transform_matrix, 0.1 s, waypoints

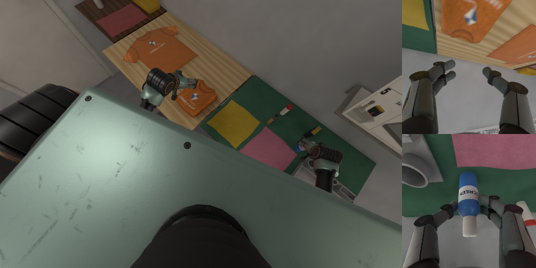R 508 -439 81, 50 -18 -85, 34 94 0, 35, tips 0 -27 146, 12 25 147, -12 25 147. L 485 278 275, 71 0 -71, 0 100 0, 50, tips 0 34 146, 12 -33 147, -12 -33 147. Base. Camera 99 22 817, 28 14 -95, 43 -90 0
right matrix: -0.797 0.343 0.497 0.508 0.289 0.939 -0.184 -0.439 -0.530 -0.003 -0.848 0.081; gripper: 0.035; thumb: 0.000 -0.027 0.146; index: 0.012 0.025 0.147; middle: -0.012 0.025 0.147
left matrix: -0.706 0.000 0.708 0.485 -0.001 1.000 -0.001 0.278 -0.708 -0.001 -0.706 0.275; gripper: 0.050; thumb: 0.000 0.034 0.146; index: 0.012 -0.033 0.147; middle: -0.012 -0.033 0.147
base: 0.000 0.000 0.000

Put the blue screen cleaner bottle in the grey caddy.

right matrix: -0.795 0.345 0.499 0.509 0.290 0.939 -0.186 -0.439 -0.533 -0.004 -0.846 0.094; gripper: 0.019; thumb: 0.000 -0.012 0.141; index: 0.012 0.016 0.144; middle: -0.012 0.015 0.144
left matrix: -0.705 -0.003 0.709 0.486 0.002 1.000 0.007 0.278 -0.709 0.006 -0.705 0.275; gripper: 0.049
base: 0.001 0.000 0.000
